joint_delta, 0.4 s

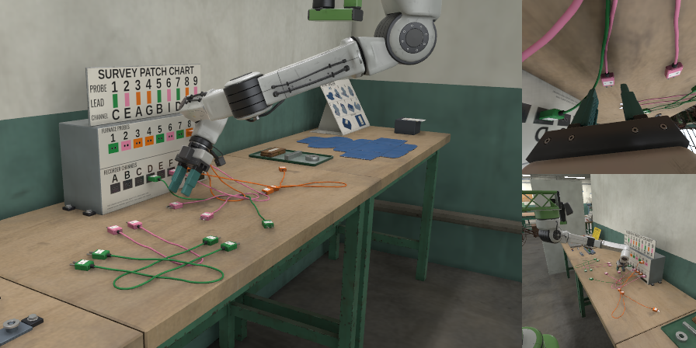R joints -37 69 93 69 -40 -96 -117, 898 104 51, 9 56 -82, -99 15 0, 42. Torso joints 530. Base. Camera -16 1195 449, 50 -83 -24, -86 -52 2

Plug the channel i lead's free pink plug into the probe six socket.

R507477502466520529507490 B500500500
